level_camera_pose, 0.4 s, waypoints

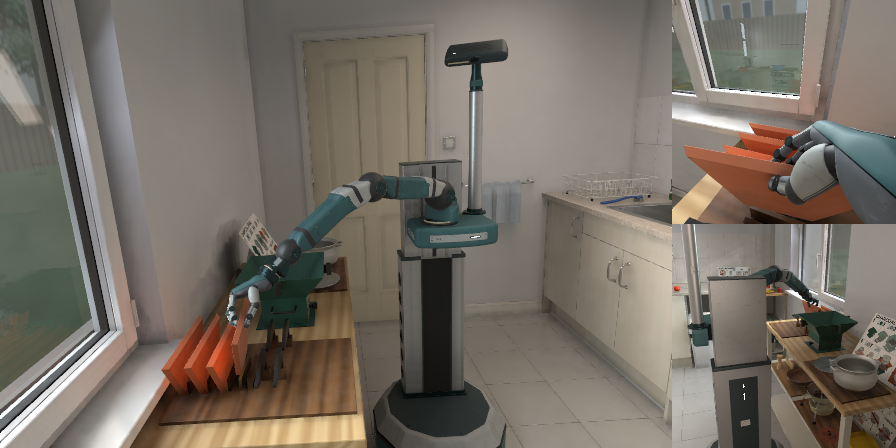R -282 498 1026, -5 77 -64, -100 -3 5, 6, tips 15 34 124, 28 53 124, 4 58 125. Base. Camera 668, -1 23 97, 100 6 0
R429624507495577436400497505006t500500500i500500500m500500500 B500500500

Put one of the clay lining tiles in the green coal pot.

R428599514493575435401501512000t506531485i492483491m501488494
